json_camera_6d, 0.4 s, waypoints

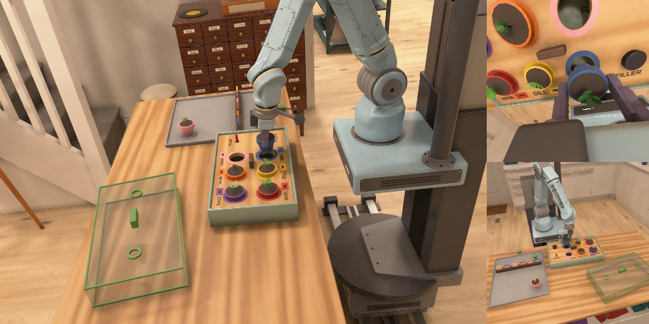R 62 -56 1202, 1 82 57, 1 -57 82, 52. Base. Camera 760, -11 -81 -57
{"arm": {"position": [0.062, -0.056, 1.202], "rotation": [-1.000, 0.001, 0.016, 0.013, -0.572, 0.820], "gripper": 0.052}, "base": [0.000, 0.000, 0.000]}

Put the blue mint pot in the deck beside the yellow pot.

{"arm": {"position": [0.063, -0.052, 1.205], "rotation": [-1.000, 0.001, 0.015, 0.012, -0.572, 0.820], "gripper": 0.049}, "base": [0.000, 0.000, 0.000]}
